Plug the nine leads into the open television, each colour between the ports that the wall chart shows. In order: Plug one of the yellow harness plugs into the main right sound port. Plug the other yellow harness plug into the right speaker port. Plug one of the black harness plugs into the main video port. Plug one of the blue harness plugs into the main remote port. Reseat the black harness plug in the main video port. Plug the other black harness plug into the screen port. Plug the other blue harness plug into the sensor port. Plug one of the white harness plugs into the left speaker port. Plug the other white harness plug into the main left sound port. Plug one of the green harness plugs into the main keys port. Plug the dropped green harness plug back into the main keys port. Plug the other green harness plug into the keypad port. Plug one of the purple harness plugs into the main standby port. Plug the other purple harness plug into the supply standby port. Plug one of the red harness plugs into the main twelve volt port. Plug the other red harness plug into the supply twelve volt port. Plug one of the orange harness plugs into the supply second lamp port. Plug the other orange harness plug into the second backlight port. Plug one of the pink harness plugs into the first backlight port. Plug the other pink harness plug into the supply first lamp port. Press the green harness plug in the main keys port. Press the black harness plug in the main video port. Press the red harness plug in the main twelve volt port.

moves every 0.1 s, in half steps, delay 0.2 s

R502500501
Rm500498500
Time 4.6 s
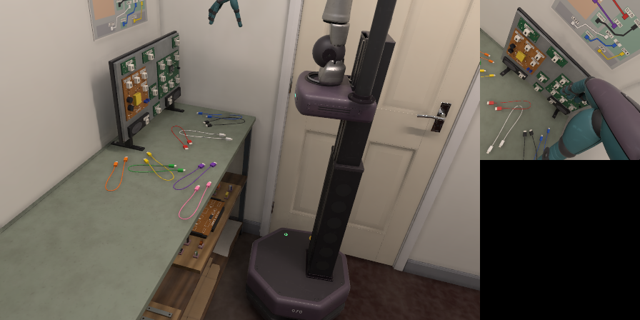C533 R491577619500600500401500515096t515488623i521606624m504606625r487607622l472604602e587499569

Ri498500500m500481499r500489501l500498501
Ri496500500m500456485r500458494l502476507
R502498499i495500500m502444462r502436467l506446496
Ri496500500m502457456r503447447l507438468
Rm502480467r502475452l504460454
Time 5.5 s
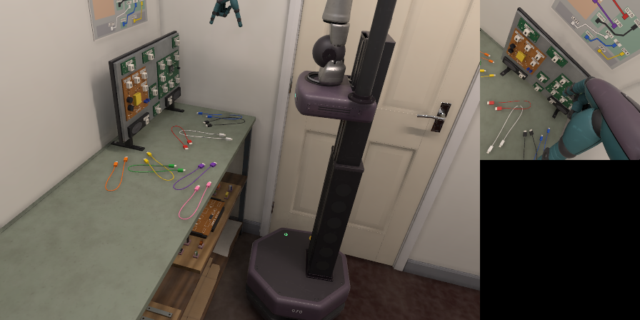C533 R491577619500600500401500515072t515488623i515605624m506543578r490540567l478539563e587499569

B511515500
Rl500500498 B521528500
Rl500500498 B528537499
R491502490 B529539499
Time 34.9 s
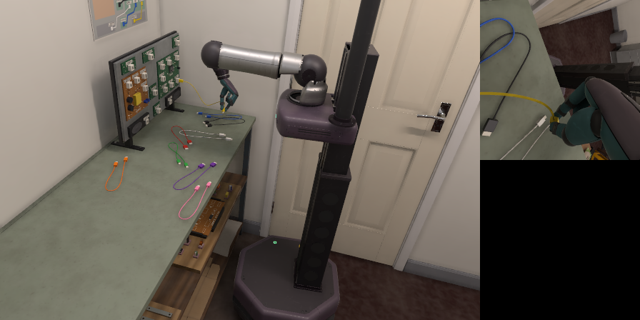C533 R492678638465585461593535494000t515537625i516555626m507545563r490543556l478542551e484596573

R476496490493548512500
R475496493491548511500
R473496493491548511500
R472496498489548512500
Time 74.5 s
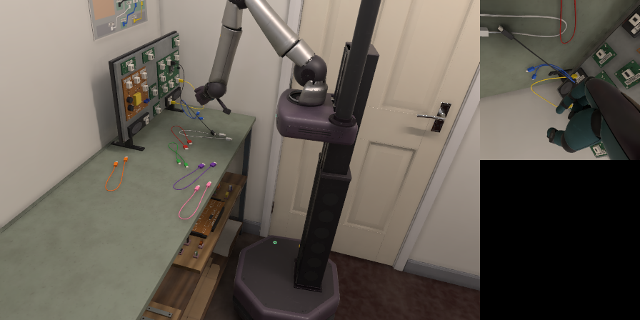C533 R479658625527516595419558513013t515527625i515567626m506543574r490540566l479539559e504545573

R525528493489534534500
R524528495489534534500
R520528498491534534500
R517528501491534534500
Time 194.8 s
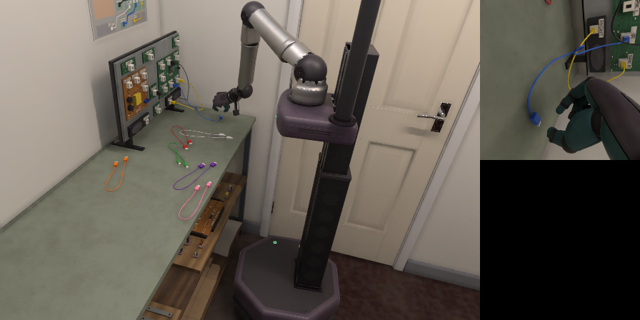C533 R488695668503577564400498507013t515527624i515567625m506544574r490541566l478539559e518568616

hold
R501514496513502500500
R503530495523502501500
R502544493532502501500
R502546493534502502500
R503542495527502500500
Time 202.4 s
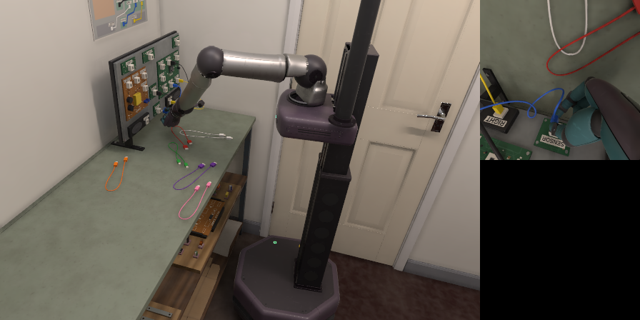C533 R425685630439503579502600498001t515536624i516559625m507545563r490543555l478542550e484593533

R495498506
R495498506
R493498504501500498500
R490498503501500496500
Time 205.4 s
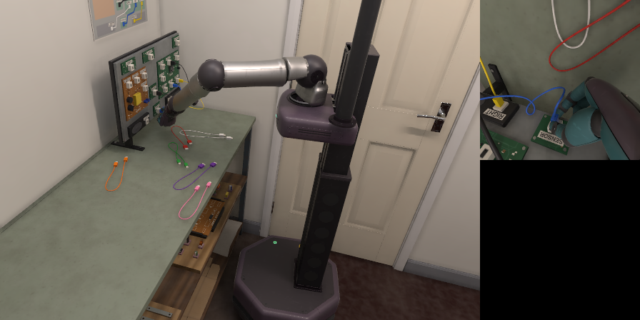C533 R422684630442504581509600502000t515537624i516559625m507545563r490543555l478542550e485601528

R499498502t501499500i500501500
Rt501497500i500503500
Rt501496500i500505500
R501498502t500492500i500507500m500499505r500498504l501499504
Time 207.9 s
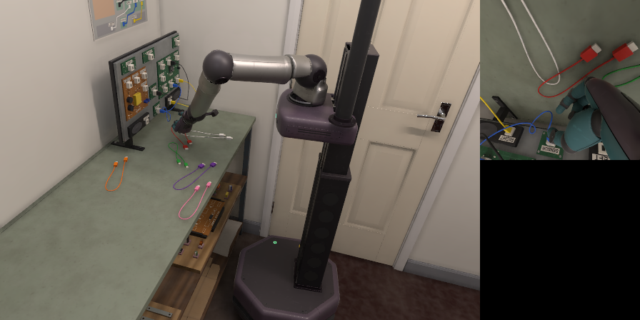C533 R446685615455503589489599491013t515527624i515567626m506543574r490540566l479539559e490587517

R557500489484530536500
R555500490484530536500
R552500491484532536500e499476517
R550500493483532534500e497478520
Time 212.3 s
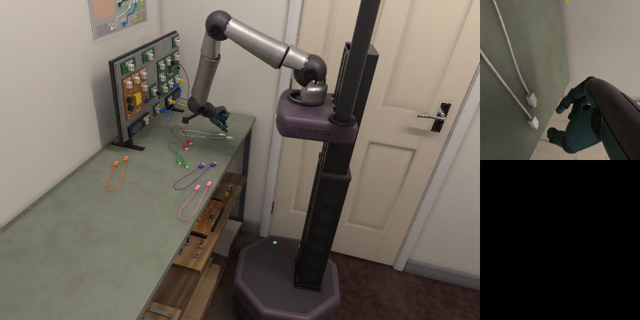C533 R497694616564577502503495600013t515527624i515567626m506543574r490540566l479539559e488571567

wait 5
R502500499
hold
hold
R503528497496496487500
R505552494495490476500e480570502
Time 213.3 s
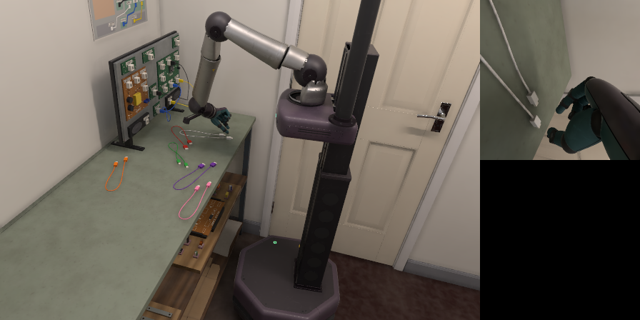C533 R497695616564577501504495600013t515527624i515567626m506543574r490540566l479539559e488571567

R505564494495490476500e478582504
R503552495t500505500i500495500e484562496
R503532497498498494500
R502516499i500494500
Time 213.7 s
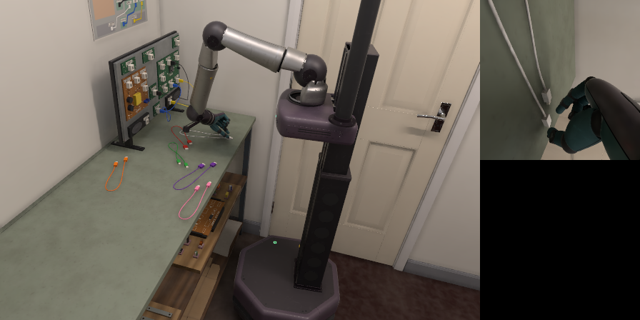C533 R498703615572570502500497600012t515527624i515567626m506543574r490540566l479539559e485581568

Rt500504500i501494500
Rt500504500i500494500
Ri501494500
Rt501504500i501492499
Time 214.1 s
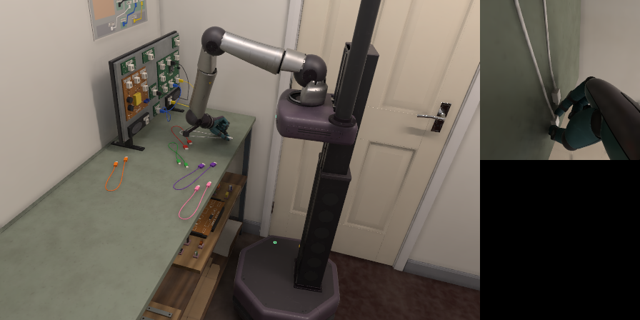C533 R498704615572569502499497600004t514533624i516561626m506543574r490540566l479539559e484583568

Rt501502499i501495498
R504500499t501507498i501491497m500500499r500500499l500500499
R504494499t502511496i502487495m500500497r500500497l500500497
R502484499t502513496i502487495l501500497
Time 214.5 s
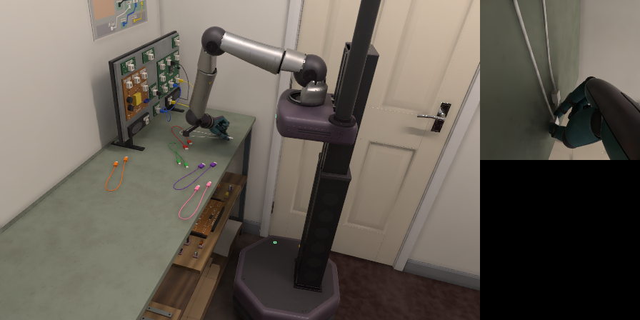C533 R498704615572569502499497600002t514534624i516558626m506543574r490540566l479539559e484583568

R502470499t502510497i502489496m500500497r500500497
R502460499t501506498i501494498m500500497r500500497l501501498
R502466501t501505499i501495499m500500497l500500498
Rm500500497r500500497l500500498
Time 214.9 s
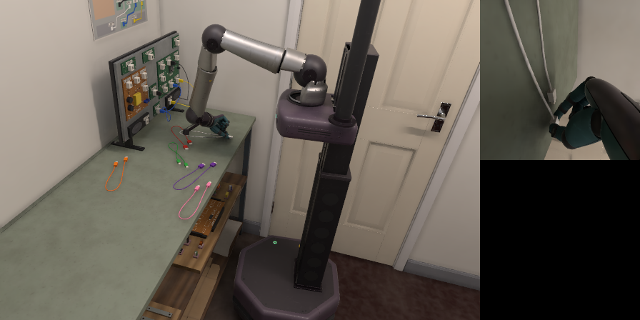C533 R498701615572569502499498600001t515534624i516557625m506544570r490540562l479540556e485580568

R502492501m500500497r500501498l500501498
hold
hold
R499472496t501508498i501493498r499501500
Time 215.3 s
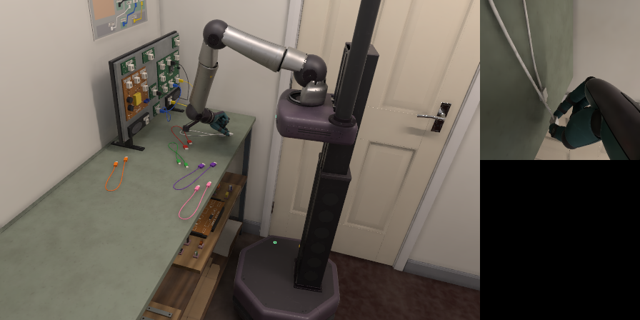C533 R498699615572569502500498600002t515533624i516557626m506544567r490541559l479541554e486578568

R496440493501502504500t501512496i501489496m500501499r499501499l500500499e514446485
R492402488506506513500t502513496i502488495m500501498r500501498
R494378485511512522500t501514496i502486495l500500498
R497368482515518531500m500500498r500501498
R496366480517522537500t502515495m500500498l500501499e569370465
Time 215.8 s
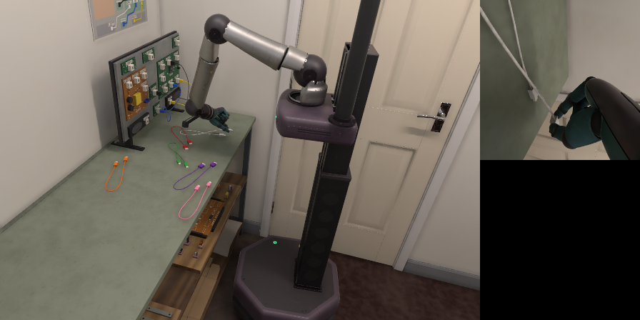C533 R497689614570572502501496600002t515534624i516557626m506545565r490542558l478541553e489566565

R496372480518524540500t502517494i503483493e575378463
R497378482516524541500t503520493i504480492r500501499e579388464
R497386484516524541500t503522491i504477490e583400469
R498392486516524541500t504524490i503475489e585410470
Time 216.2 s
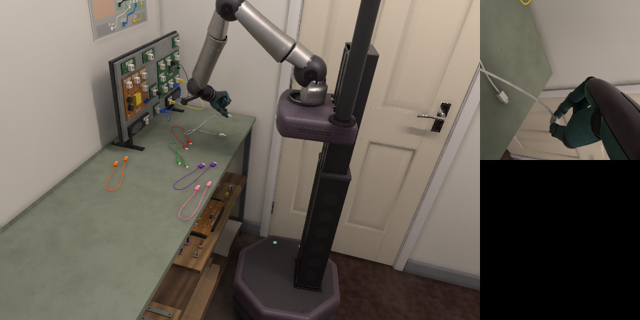C533 R495668611554584503514488598001t514535624i516557626m506545563r490542557l478542551e501545559

R496400487516526541500t506522492i498478490l500500499
R496404487516526541500t508518493i500480491
R495412489514526540500t508511497i500487495m500500499
R495416491514526540500
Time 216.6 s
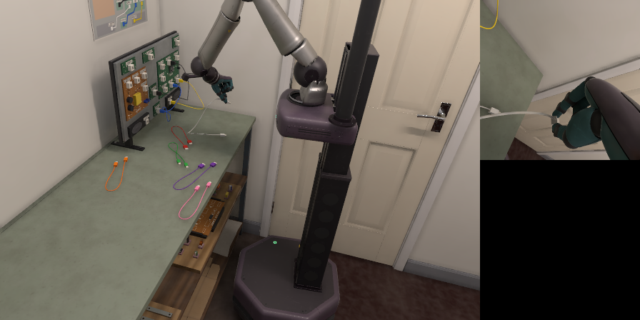C533 R493651609533594505531484594000t511536624i517557626m506545563r490543556l478542551e515531555

R493422492514526542500i500487495
R492428494514526542500t504514496
R491434497513528542500
R489440499513528542500
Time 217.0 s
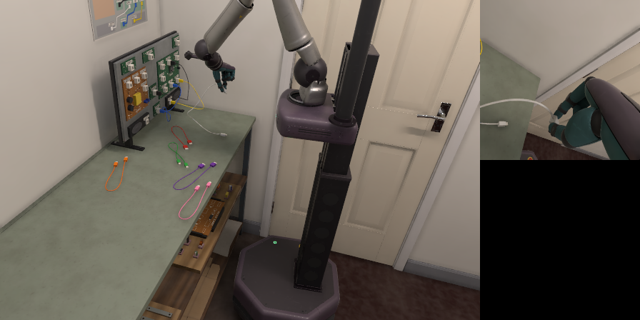C533 R491638607512599510548486587002t517534625i516557626m506545562r490543556l478542550e528523552

R487448500510528541500t501514496
R488454502510526541500
R487460504510526541500
R485464506511526543500
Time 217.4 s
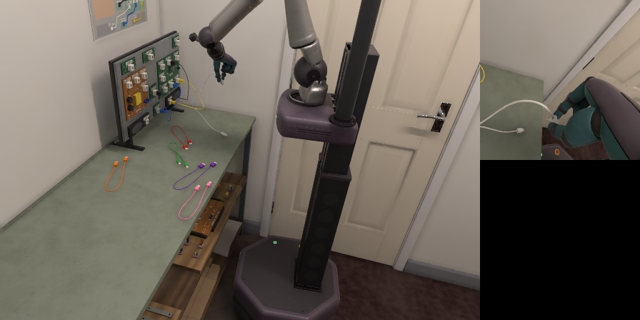C533 R488628607491598517563493577002t517534625i516557626m506545562r490543556l478542550e537518551

R483470507509528543500
R480476510507528544500
R479484513507526544500
R477492515507526544500
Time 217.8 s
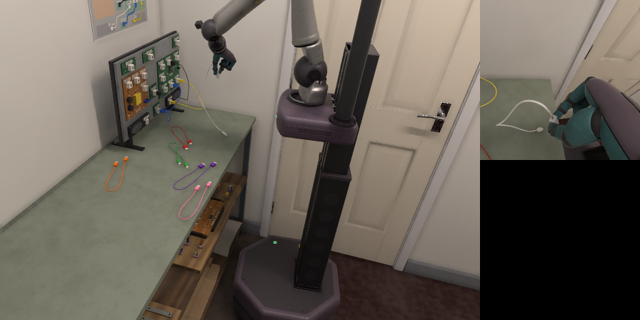C533 R485623608471592525574505567002t516534625i516557626m506545562r490543556l478542550e543516551

R478498517506526542500
R475504520504528543500
R473510523502528543500t501514495e481506491
R471516523503526545500
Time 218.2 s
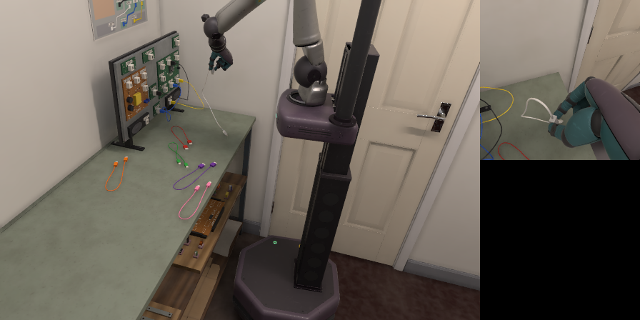C533 R480621611454582534580522556002t516534625i516557626m506545562r490543556l478542550e543516551

R470520526503526545500
R468526526501526546500t500515495i502486495
R467530531501526544500t500514496i502487496
R465534531499526544500t501516494i503484494
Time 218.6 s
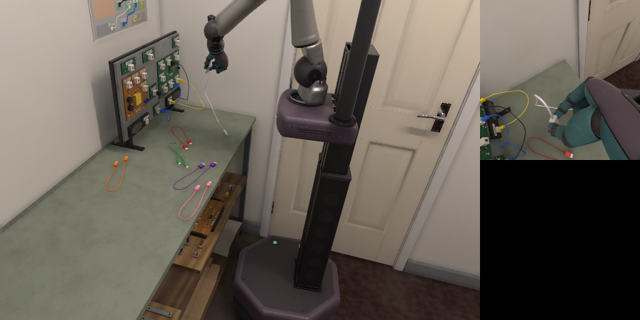C533 R474623615442569543580541544001t516534624i516557626m506545562r490543556l478542550e538518549

R464538532499524544500t502519493i503481492
R462542532497524545500t503521492i504478491
R460546535497524545500t503523491i504476490
R459550537495524545500t503526489i505474488
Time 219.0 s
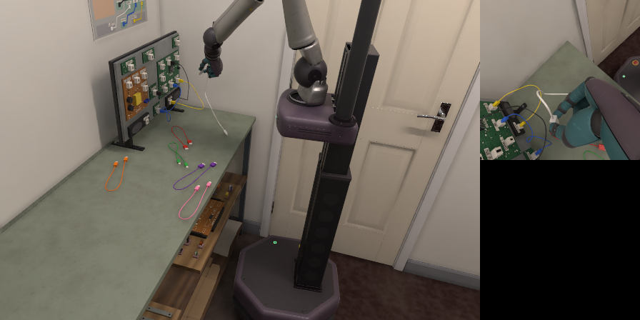C533 R468628620433553552573560533001t515535624i516557626m506545562r490543556l478542550e529522547

R457554538495524545500t504527488i506473487
R456556540493522546500
R456560540493522546500i505473487
R452562543491522547500
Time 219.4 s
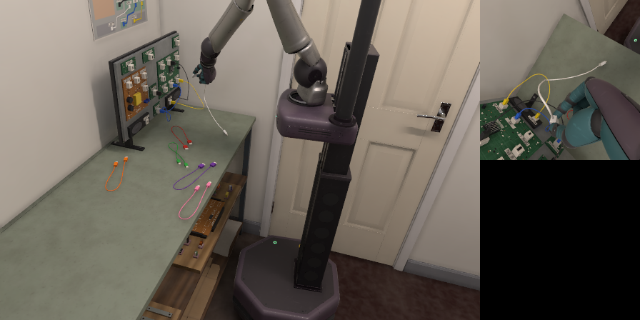C533 R460636627430537561560577522000t514536624i516557626m506545562r490543556l478542550e514532543

R451566544491520547500
R447568547489520547500
R445570548488518545500e418626485
R443572548487518546500e427632493
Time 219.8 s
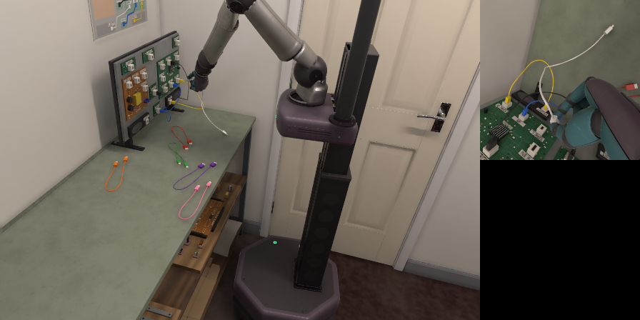C533 R452646634430522568540591511000t514536624i516557626m506545562r490543556l478542550e499549537

R438576552487518546500e432644497
R434576551486518544500e442646507
R431566550489512533500e455626518
R435552542492506521500t504527489i506471486e469594528
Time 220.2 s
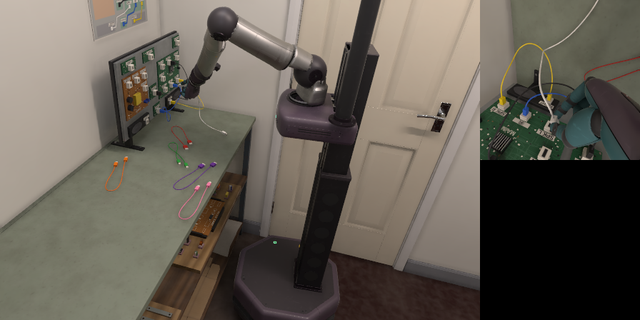C533 R442657642434510574516599502000t514536624i516557626m506545562r490543556l478542550e488571537

R454534528497502509500e483554526
hold
Rt504524490i505474488
Rt502516495i503482493
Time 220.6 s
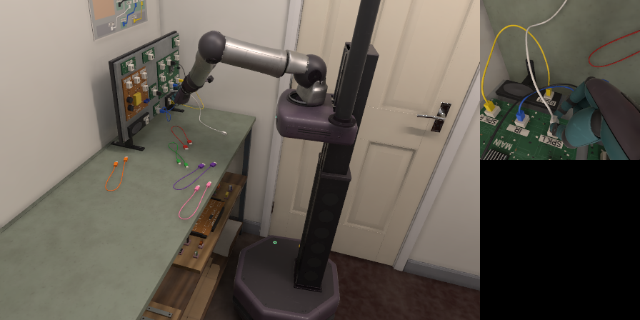C533 R433666648436505577504600497000t514535624i516557626m506545562r490543556l478542550e484583540

Rt502513496i503485495
hold
R501498502499500502500
R498498501494502508500
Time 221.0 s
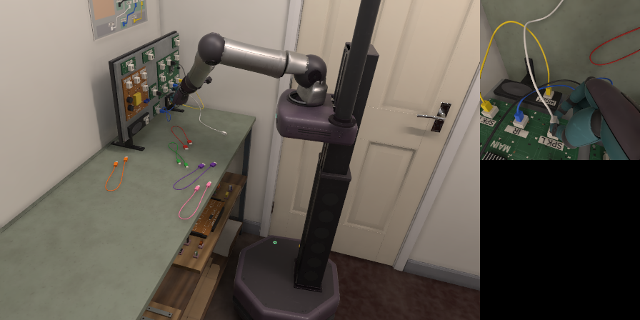C533 R432666649436505577504600497001t514534624i516557626m506545562r490543556l478542550e484583541

R494498500488504516500
R492498500490504516500
R492498502493504511500
R494500502
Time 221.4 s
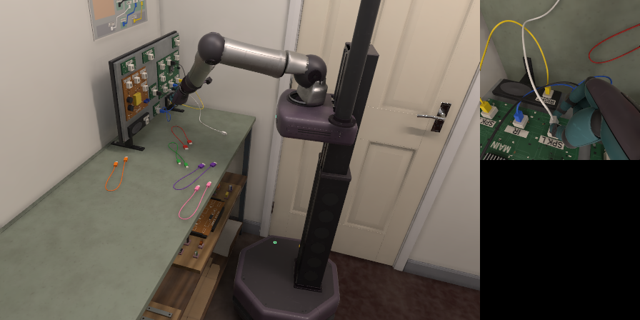C533 R431666649437504578499600494001t514534624i517557626m506545562r490543556l478542550e484582542

R496498501
R496498501
R494498502
R492498502501500498500
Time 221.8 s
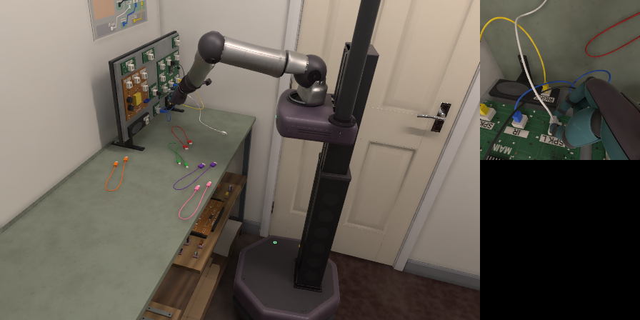C533 R430666649438504578496600492001t514534624i517557626m506545562r490543556l478542550e484582543

R490498503
R489496503503498495500t502516495i501483493
R487496504503498495500t502518494i502481492
R485496505503498495500t502521493i503478491
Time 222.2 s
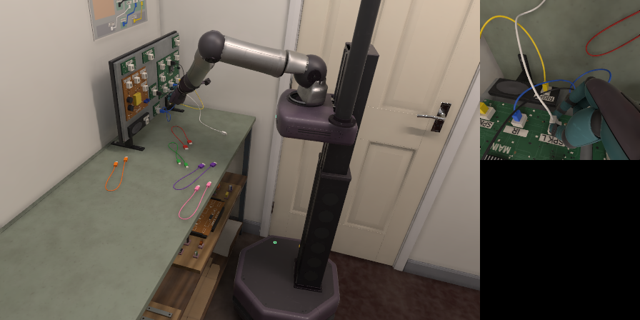C533 R429666649438504579497600492001t515534624i517557626m506545562r490543556l478542550e484582544

R482496503501498496500t503524491i505476489
R482496501t502526490i504474488
R484496501t502529488i505471486
R485496500500498500500
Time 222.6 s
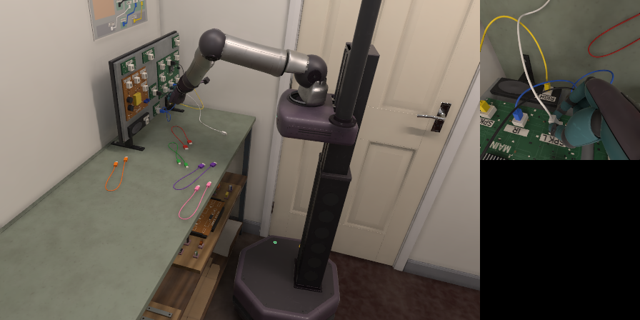C533 R429666650438506579501600493001t517534625i516556626m506545562r490543556l478542550e484580546

hold
hold
hold
R491498497499502504500
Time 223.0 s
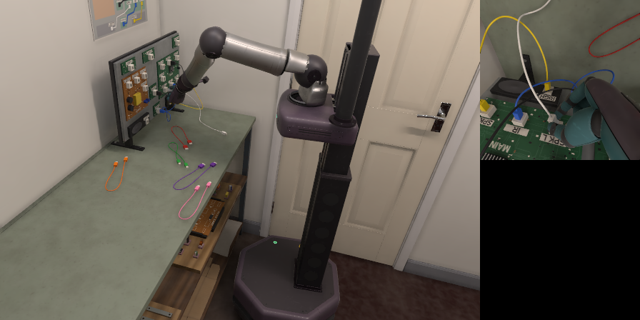C533 R428666650439506579501600493001t518534625i516556626m506545562r490543556l478542550e484579546

R496500495500504508500
R501500496498502509500
R503500497498498509500
R498498499499500504500
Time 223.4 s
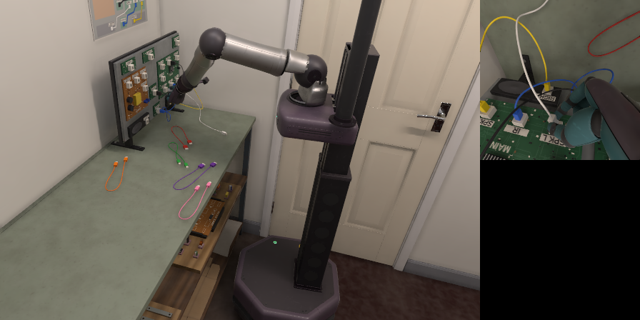C533 R429666649440505580499600493001t518534625i516556626m506545562r490543556l478542550e484581544

R491498498502508499500e499502498
R486498496501518496500e501488510
R481496493500524494500
R480496496505520494500
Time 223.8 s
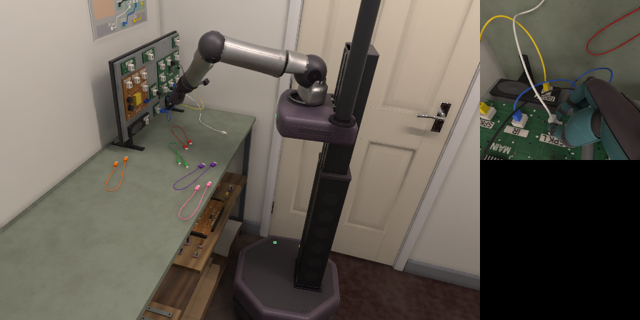C533 R428666649443504582498600493001t517534625i516556626m506545562r490543556l478542550e484582543

R481496499510512493500
R482498501513504494500
R482498501513500494500
R482498501506498498500
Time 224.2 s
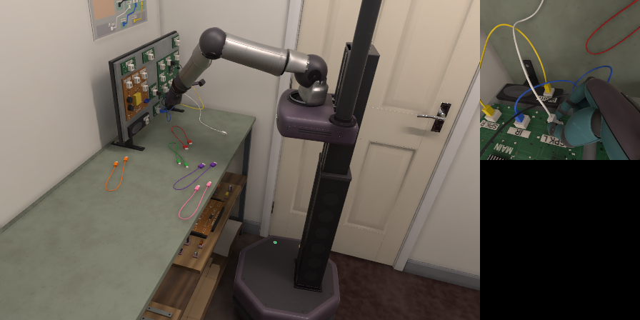C533 R428666649451503587502600497001t519534625i516555626m506545562r490543556l478542550e484581545

R482496501498498501500
R482496501
hold
hold
